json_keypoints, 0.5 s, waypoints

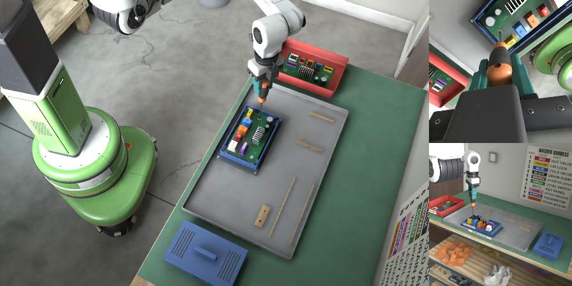R 723 45 202, 3 -2 -100, -69 -72 -1, 31. Base. Camera 770 -750 1187, -13 49 -86, 97 24 -1
{"arm": {"points": [719.8, 47.4, 321.5, 741.2, 63.2, 201.8, 705.6, 26.2, 201.5]}, "base": [0.0, 0.0, 0.000]}

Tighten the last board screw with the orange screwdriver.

{"arm": {"points": [728.3, 51.2, 319.6, 736.5, 45.1, 199.6, 717.1, 50.2, 199.7]}, "base": [0.2, -0.2, 0.000]}
